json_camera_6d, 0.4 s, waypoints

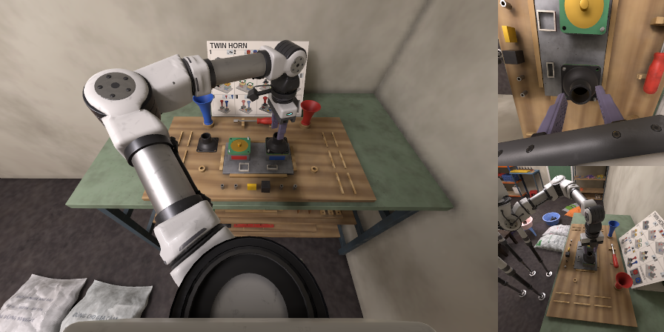R 95 -119 625, 0 61 79, -26 -77 59, 46. Base. Head 0 52. Camera 1424, 0 -61 -79
{"arm": {"position": [0.095, -0.119, 0.625], "rotation": [-0.966, 0.206, -0.156, -0.258, -0.766, 0.589], "gripper": 0.046}, "base": [0.000, 0.000, 0.000], "head": [0.001, 0.914]}

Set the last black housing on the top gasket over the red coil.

{"arm": {"position": [-0.055, -0.132, 0.656], "rotation": [-0.966, 0.206, -0.156, -0.258, -0.765, 0.590], "gripper": 0.052}, "base": [0.000, 0.000, 0.000], "head": [0.000, 0.914]}
